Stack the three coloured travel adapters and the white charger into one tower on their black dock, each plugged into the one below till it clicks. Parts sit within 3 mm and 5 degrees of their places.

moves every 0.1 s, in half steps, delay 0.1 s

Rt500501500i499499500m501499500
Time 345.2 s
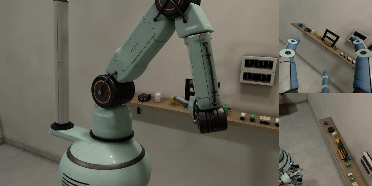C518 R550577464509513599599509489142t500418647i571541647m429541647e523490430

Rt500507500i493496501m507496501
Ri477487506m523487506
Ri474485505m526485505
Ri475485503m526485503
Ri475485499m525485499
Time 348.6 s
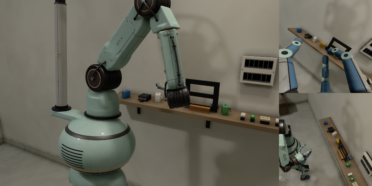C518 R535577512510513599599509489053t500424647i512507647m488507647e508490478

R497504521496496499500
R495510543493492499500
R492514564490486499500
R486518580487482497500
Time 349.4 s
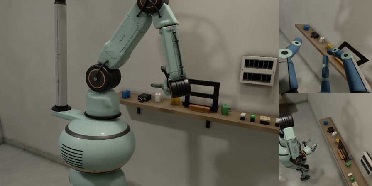C518 R530583537493526596600505506053t500424647i512507647m488507647e509486496

R476522598484480494500
R472522597485480495500
R470524596484480494500
R470524596485482493500
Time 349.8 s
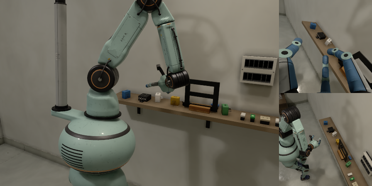C518 R523589560478539589597503523053t500424647i512507647m488507647e505484515

R470522596485482493500
R467522596485482493500
R464524593485482493500
R463524595485484493500
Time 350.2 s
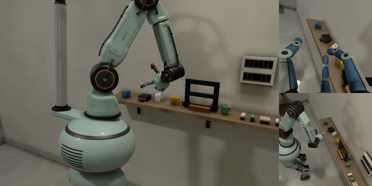C518 R515595581468551580593501537053t500424647i512507647m488507647e500483528

R464522593487484491500
R461522594488484492500
R459524594488486492500
R457524592488486490500
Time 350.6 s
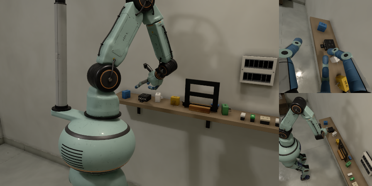C518 R508600598462559571588500547053t500424647i512507647m488507647e497484536

R457524590489486488500
R454524590491488489500
R451526590491488489500
R452526586491488489500
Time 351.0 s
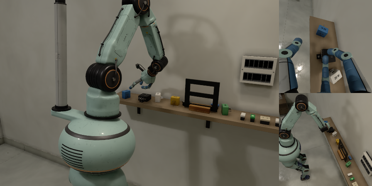C518 R497605618460568562583497556053t500424647i512507647m488507647e492487548

R454524581492490491500
R460522568495492490500
R466516552497494492500
R478510534
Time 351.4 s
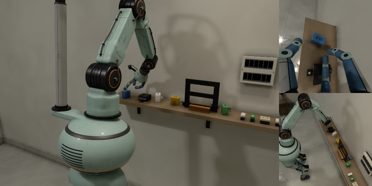C518 R486611636462575553577494564053t500424647i512507647m488507647e487493560

R489506519500498497500
hold
hold
hold
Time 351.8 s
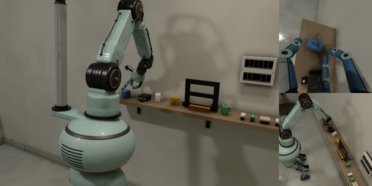C518 R484613640462576552576493565053t500424647i512507647m488507647e486494561

R500500500
Rt500498500
R497510503
R496520507
R495526509
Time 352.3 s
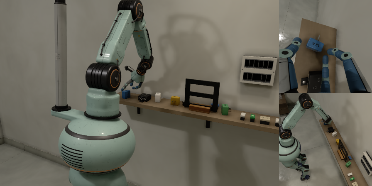C518 R484614640462576552576493565055t500422647i512507647m488507647e486494562

R496526507
R495528506
R492526506
R490526505
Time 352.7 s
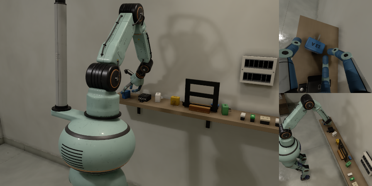C518 R482621642462576552576493565055t500422647i512507647m488507647e487499567

R492524503
R493520502
R493518502
R494512500
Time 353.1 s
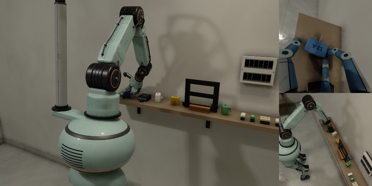C518 R480625642462576552576493565055t500422647i512507647m488507647e487502570

R496506502
R497504500
hold
hold
